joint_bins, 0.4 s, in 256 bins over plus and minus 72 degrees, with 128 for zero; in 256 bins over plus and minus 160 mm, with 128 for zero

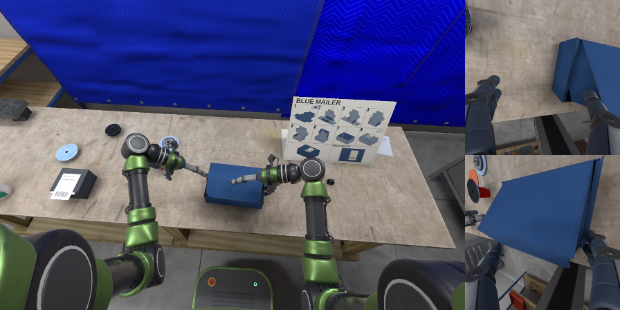R joints 0 -6 111 70 -93 101, 436 -49 1060, 7 50 -86, 2 -87 -50, 126, tips 0 -75 145, 12 72 147, -12 73 147. L joints 16 4 102 58 -111 91, 485 206 1035, 7 -25 -97, -4 -97 25, 126, tips 0 76 145, 12 -74 146, -12 -74 147. Torso joints 800. Base. Head 3 57. Camera 103 4 1792, 54 3 -84, 5 -100 0

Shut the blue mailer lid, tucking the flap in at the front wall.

119 116 143 116 134 134 255 128 128 128 128 129 127 128 128 128 119 143 101 143 128 113 255 128 127 129 128 128 128 128 128 128 128 128 128 128 128 128
